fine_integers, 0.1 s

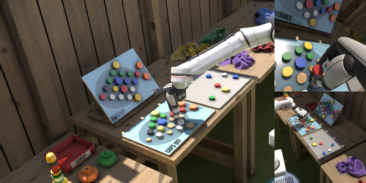R 512 452 887, 1 -1 -100, 91 -41 2, 20, tips 21 39 177, 22 95 178, 9 64 90, -14 61 80, -31 59 73. Base. Camera -575 1289 1764, 75 -46 -47, -58 -80 -16
51185,45232,88733,26210,17013,78,1956,2116,3869,17655,2174,9532,17820,922,6377,8993,-1421,6103,8025,-3101,5922,7264,0,0,0

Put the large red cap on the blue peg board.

49606,48759,88349,26256,17097,80,469,2186,4262,17548,2238,9092,17715,922,6232,9501,-1422,5896,8438,-3001,5712,7677,11,-7,0
